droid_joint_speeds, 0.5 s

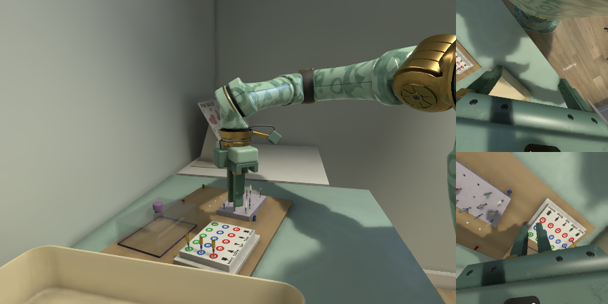R joints -32 86 37 121 115 -102 60, 373 -442 94, 1 1 -100, 0 100 1, 17. L joints 134 13 -81 119 -89 107 -106, 285 1 319, 0 0 -100, 0 100 0, 110. Torso joints 252. Base. Camera 611 65 335, -39 -89 -24, -92 40 0

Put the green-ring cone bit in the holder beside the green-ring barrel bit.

[-0.06, -0.57, 0.21, -0.04, -0.13, -0.35, -0.31, 0.84, 0.00, 0.00, 0.00, 0.00, 0.00, 0.00, 0.00, 0.00, -0.001, 0.000, 0.000, 0.000]
